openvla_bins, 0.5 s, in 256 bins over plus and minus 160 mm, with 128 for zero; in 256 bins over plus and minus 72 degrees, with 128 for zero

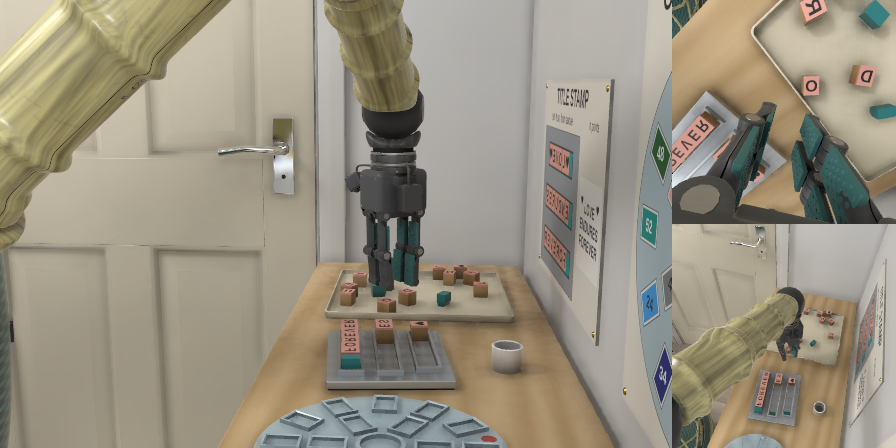R 82 69 1082, 1 98 18, 88 -10 47, 28. Camera 1150, -1 -98 -18

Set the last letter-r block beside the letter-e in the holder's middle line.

99 131 197 127 65 116 65
